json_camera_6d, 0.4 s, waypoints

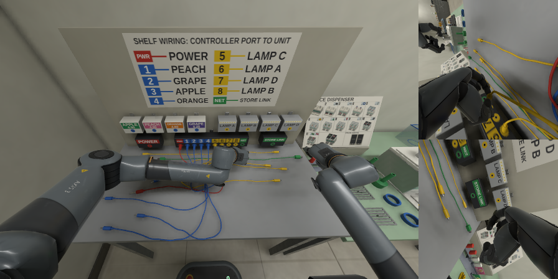R 453 87 589, 52 38 76, -24 -79 56, 16, tips 17 24 107, 26 68 109, 6 44 75, -13 41 67. L 122 79 683, -12 -8 99, -97 -20 -13, 1, tips 16 -33 107, 25 -55 109, 6 -45 63, -14 -43 56. Base. Camera 616, 0 -71 -70
{"right": {"position": [0.453, 0.087, 0.589], "rotation": [-0.819, 0.477, 0.319, -0.242, -0.791, 0.562], "gripper": 0.016, "thumb": [0.017, 0.024, 0.107], "index": [0.026, 0.068, 0.109], "middle": [0.006, 0.044, 0.075], "ring": [-0.013, 0.041, 0.067]}, "left": {"position": [0.122, 0.079, 0.683], "rotation": [-0.210, 0.976, 0.058, -0.971, -0.200, -0.133], "gripper": 0.001, "thumb": [0.016, -0.033, 0.107], "index": [0.025, -0.055, 0.109], "middle": [0.006, -0.045, 0.063], "ring": [-0.014, -0.043, 0.056]}, "base": [0.000, 0.000, 0.000]}

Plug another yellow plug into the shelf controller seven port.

{"right": {"position": [0.453, 0.087, 0.590], "rotation": [-0.819, 0.477, 0.319, -0.242, -0.791, 0.562], "gripper": 0.016, "thumb": [0.017, 0.023, 0.108], "index": [0.026, 0.068, 0.109], "middle": [0.006, 0.044, 0.075], "ring": [-0.013, 0.041, 0.067]}, "left": {"position": [0.107, 0.062, 0.722], "rotation": [-0.197, 0.978, 0.071, -0.909, -0.155, -0.388], "gripper": 0.000, "thumb": [0.021, -0.052, 0.097], "index": [0.023, -0.036, 0.095], "middle": [0.006, -0.045, 0.063], "ring": [-0.013, -0.043, 0.056]}, "base": [0.000, 0.000, 0.001]}
